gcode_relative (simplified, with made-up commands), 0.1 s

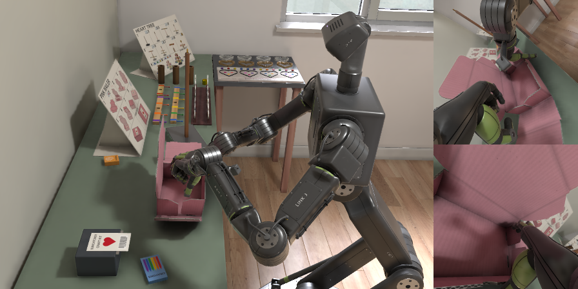R 485 -87 823, 5 -19 -98, 96 -27 10, 96, tips 14 -36 106, 21 130 107, 4 130 108, -12 131 104, -31 125 83. L 481 121 917, 35 3 -94, -30 95 -8, 18, tips 17 -24 106, 17 -70 108, 6 -44 74, -10 -40 66, -21 -39 60. Base. Camera 263 1307 1755, 9 -87 -49, -99 -12 4

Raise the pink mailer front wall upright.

T1 M100 (ring) 0.5 0.0 1.3
T2 G91 G1 X0.0 Y0.0 Z0.0 A0.0 B0.0 C0.0 S18.1
